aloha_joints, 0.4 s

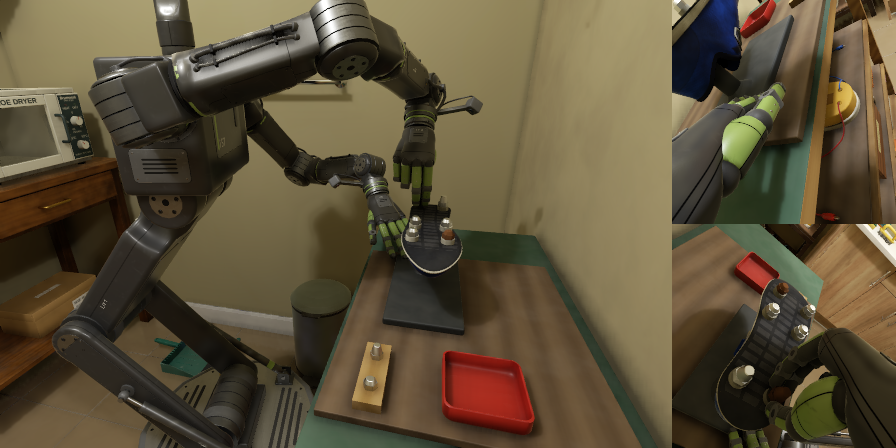R joints 108 -1 -119 68 108 -107 163, 496 -68 167, 1 0 -100, -22 -98 0, 12, tips 16 33 124, 24 60 126, 6 60 125, -10 40 65, -21 39 59. L joints 30 30 -44 104 64 -62 -29, 431 38 -3, 5 -15 -99, -30 94 -16, 28, tips 56 -104 74, 26 -141 101, 4 -153 102, -18 -145 97, -40 -123 85. Torso joints 398. Base. Camera 364 -771 400, -5 92 -38, 100 5 -2
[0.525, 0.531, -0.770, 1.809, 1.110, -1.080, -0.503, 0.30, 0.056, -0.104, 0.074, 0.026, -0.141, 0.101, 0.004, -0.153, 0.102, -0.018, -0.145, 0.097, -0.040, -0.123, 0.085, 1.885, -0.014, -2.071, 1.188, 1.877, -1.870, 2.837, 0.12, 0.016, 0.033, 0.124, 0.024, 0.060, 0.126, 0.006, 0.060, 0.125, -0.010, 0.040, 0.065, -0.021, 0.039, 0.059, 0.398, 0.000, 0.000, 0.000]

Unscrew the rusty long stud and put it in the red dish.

[0.546, 0.517, -0.800, 1.780, 1.079, -1.131, -0.476, 0.14, 0.056, -0.103, 0.074, 0.026, -0.143, 0.097, 0.004, -0.127, 0.122, -0.018, -0.145, 0.097, -0.040, -0.123, 0.085, 1.996, 0.158, -2.073, 1.662, 1.492, -1.568, 2.336, 0.00, 0.016, 0.049, 0.119, 0.022, 0.051, 0.122, 0.006, 0.051, 0.122, -0.010, 0.040, 0.061, -0.020, 0.040, 0.056, 0.398, 0.000, 0.000, 0.000]
